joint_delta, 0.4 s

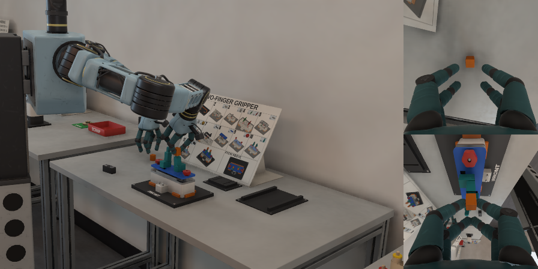R joints 65 67 -78 118 -79 66 27, 388 -150 986, -9 49 -86, -95 -29 -7, 12, tips 19 -13 130, 19 15 130, -19 6 128, -19 -5 128. L joints 82 54 -111 105 -102 65 -91, 433 239 869, 0 0 -100, -82 -57 0, 38, tips 18 27 131, 19 -28 131, -19 -27 131, -19 27 131. Torso joints 769. Base. Camera -195 -1597 1422, 41 88 -25, 91 -42 4

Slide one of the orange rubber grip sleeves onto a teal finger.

R493496496494493493496488t500511496i500482492m500491496r500509495 L500499500499501500499501i500500500m500500500r500500500 B500500500
